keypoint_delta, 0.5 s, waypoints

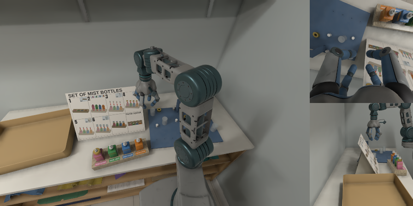R -46 498 517, 0 100 -1, -94 0 35, 45, tips 0 -32 158, 32 0 157, 0 32 158, -33 0 157. Base. Camera 719, 0 70 72, 100 0 0

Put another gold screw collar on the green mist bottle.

R563553606500501514502501486t500500500i501500499m500500500r501500500 B500500500
